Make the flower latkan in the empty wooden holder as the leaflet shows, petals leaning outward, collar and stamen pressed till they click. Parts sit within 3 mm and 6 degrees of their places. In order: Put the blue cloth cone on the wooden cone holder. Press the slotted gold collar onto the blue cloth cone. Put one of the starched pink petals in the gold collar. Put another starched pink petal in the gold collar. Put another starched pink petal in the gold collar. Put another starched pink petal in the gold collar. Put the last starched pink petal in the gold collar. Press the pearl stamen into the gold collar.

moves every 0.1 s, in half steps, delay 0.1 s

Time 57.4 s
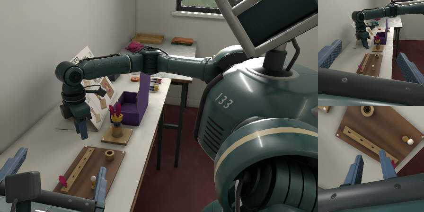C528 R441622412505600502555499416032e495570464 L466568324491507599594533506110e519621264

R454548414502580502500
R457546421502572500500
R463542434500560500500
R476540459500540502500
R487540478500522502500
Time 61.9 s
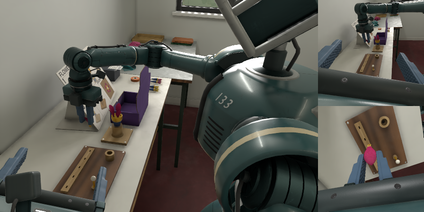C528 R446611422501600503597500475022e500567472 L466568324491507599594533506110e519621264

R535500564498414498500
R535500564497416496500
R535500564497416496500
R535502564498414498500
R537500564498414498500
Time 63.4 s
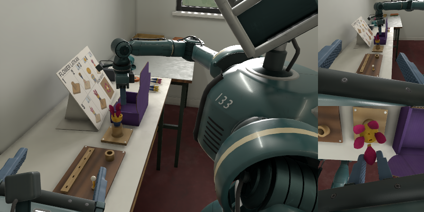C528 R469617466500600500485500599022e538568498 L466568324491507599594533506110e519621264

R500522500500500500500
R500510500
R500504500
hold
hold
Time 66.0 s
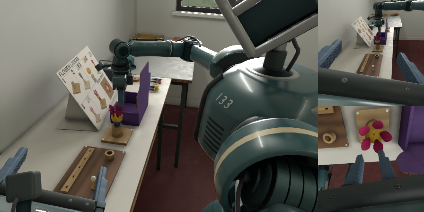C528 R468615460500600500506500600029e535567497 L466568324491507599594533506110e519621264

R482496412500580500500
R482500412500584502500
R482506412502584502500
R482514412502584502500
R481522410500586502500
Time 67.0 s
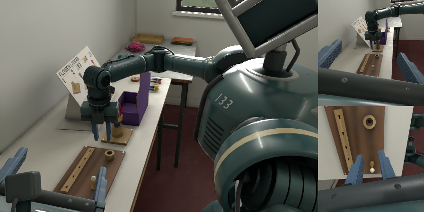C528 R459624411500600500600500494029e503572475 L466568324491507599594533506110e519621264

R484536415500580502500
R486534425500570502500
R488534439500558502500
R493536461500538502500e487516467
R495536478500520502500e496514482
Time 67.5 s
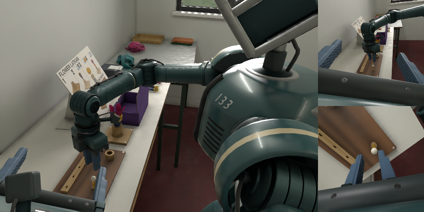C528 R456634390500600500576500435029e493579457 L466568324491507599594533506110e519621264

R497528492498508502500e499512492
R500520498
R500510500500500500500
hold
R500500500500500500500
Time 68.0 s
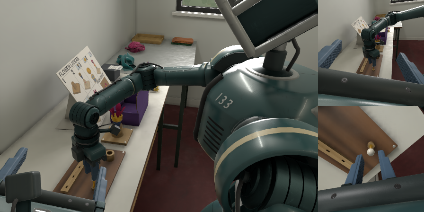C528 R455639388500600500572500430029e492582454 L466568324491507599594533506110e519621264

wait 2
R502506502500500500497
R502514502
R502520502
R502520500
R500516500
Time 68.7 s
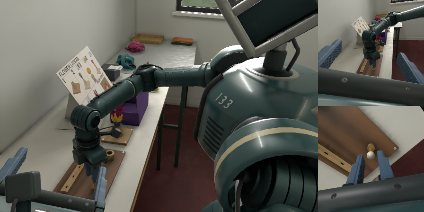C528 R456643389500600500572500430026e493583455 L466568324491507599594533506110e519621264

R500512500
R500506500
hold
R500500500500500500474
hold
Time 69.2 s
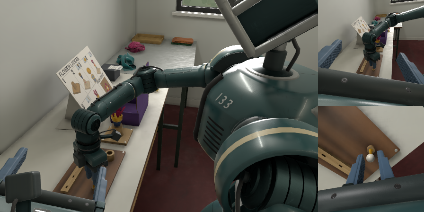C528 R456645389500600500572500430025e493585454 L466568324491507599594533506110e519621264

hold
hold
hold
hold
R500488500
R500472500
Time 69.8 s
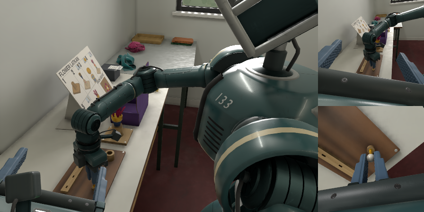C528 R456645389500600500572500430014e493585454 L466568324491507599594533506110e519621264

R500458502
R501450508
R502444526
R504436544
R507428564
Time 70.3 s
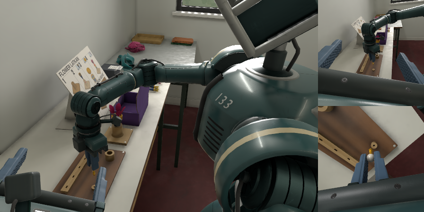C528 R456631393500600500572500430014e493580457 L466568324491507599594533506110e519621264

R509420580e531456560
R510422587500500498500e539456565
R511432593e545466562
R510450600500500498500e553478563
R511468608e557484559
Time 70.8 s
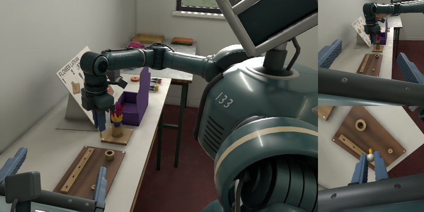C528 R458611416500600500572500430014e502569474 L466568324491507599594533506110e519620264

R514484613
R514494617
R512500617
R511500611500502500500
R512502599
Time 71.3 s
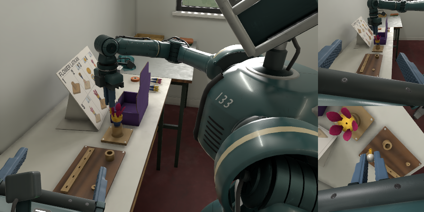C528 R460608448500600500572500430014e520568490 L466568324491507599594533506110e519620264

R509506583500500500500
R506516558
R503526534
R502538514
R501542504
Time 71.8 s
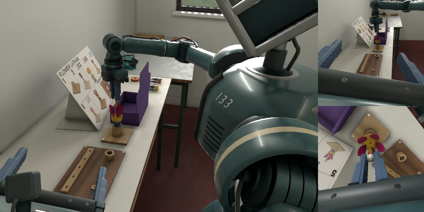C528 R462613465500600500572500430014e530569495 L466568324491507599594533506110e519620264

R500534500
R500522500e500502500
R500510500e500498500
Re500498500
hold
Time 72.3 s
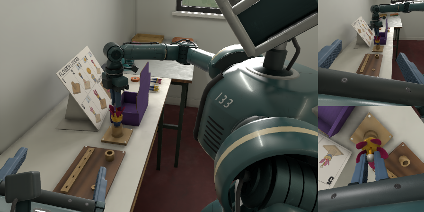C528 R462619465500600500571500430014e531570495 L466568324491507599594533506110e519620264

hold
R500500500
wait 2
R500506500
R500510500
R500512500
R500510500
hold
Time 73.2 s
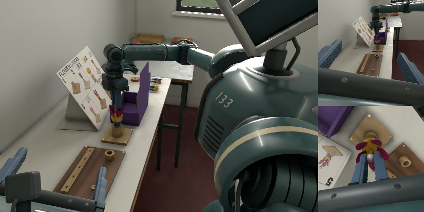C528 R462621465500600500571500430014e531571495 L466568324491507599594533506110e519620264

hold
hold
R500506500
R500512500
R500514500
R500514500
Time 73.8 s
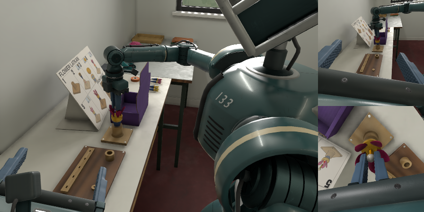C528 R462623465500600500571500430014e531572495 L466568324491507599594533506110e519620264

R502518500
R502522502
R502522502
hold
hold
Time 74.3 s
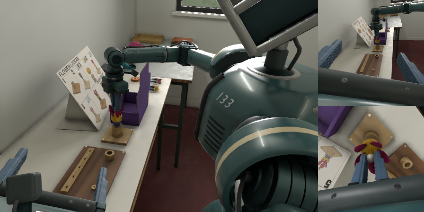C528 R462623465499600500571501430014e532572495 L466568323491507599594533506110e519620264

R502514502
R502508502
R502498502
R502488500
R500482500
R500486500
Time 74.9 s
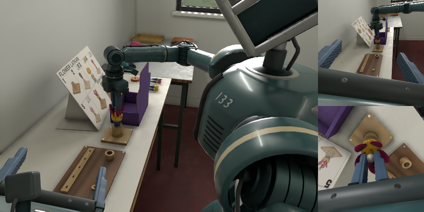C528 R462622465500600500571500430014e532572495 L466568324491507599594533506110e519620264

R500494500
hold
hold
R500506500
R500512500
R500512500
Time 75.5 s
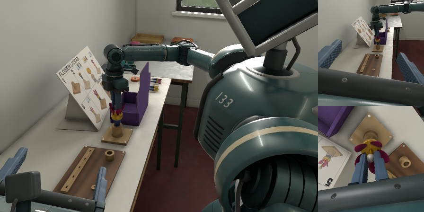C528 R462622465500600500571500430014e531571495 L466568324491507599594533506110e519620264

R500510500500500500510
R500506500500500500508
hold
hold
R500498500
R500486500
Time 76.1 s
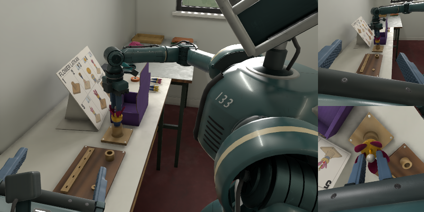C528 R462623465500600500571500430022e532572495 L466568324491507599594533506110e519620264

R500472498500500500540
R504454497500500500540
R511442494500500500540
R527434488500500500538e511474507
R540432482
